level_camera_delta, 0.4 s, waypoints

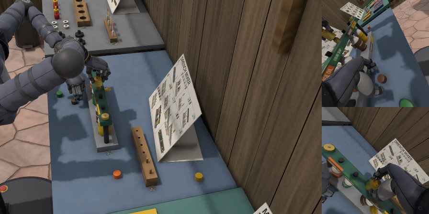R -221 914 1257, 0 100 0, 89 0 46, 25, tips 15 25 124, 23 65 125, 6 65 126, -10 43 56, -22 41 51. L -358 1081 1349, 0 100 0, -61 0 79, 53, tips 15 -12 125, 24 -81 126, 6 -81 126, -10 -41 66, -21 -39 60. Base. Camera 1129, 3 64 77, 100 -5 0

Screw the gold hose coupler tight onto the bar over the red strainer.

R500508500500501500485t501521494i499490497m500489496r500499500l500500500 L500500500500500500499t500500500i500500500r500500500l500500500 B500500500
